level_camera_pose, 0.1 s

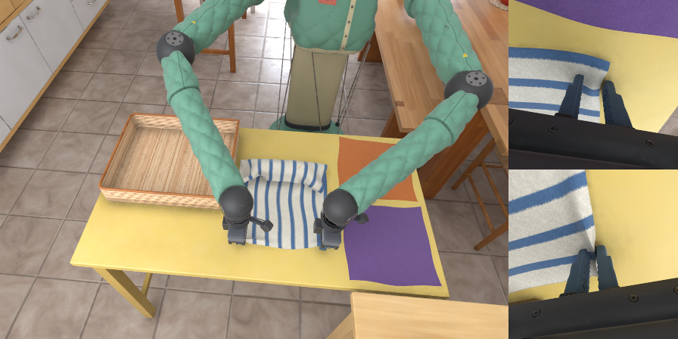R -34 929 438, 3 100 0, -11 1 -99, 11. L 217 929 427, -3 100 1, -11 0 -99, 26. Base. Camera 943, 1 80 60, 100 -1 0
R492732359503600500489501401011 L554732357497600501489500401026 B500500500

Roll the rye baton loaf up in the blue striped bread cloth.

R492733361503600500489500401000 L555733358497600500489500401000
